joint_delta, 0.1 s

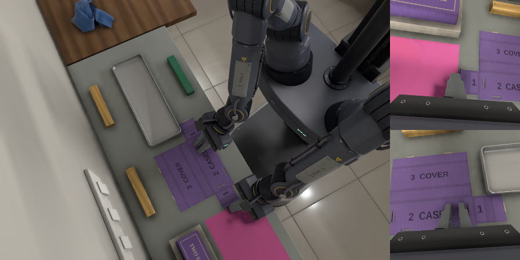R joints -28 44 -11 123 -107 27 132, 464 -111 17, 51 -10 -86, -20 -98 0, 14. L joints -32 43 -28 116 -53 -4 54, 506 104 35, 48 -16 -86, -19 -98 7, 0. Torso joints 529. Base. Camera 678 136 1021, -22 -28 -93, -78 62 0

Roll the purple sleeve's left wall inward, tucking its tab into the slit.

R505509500495494496504500 L684446681496449537485522 B500500500
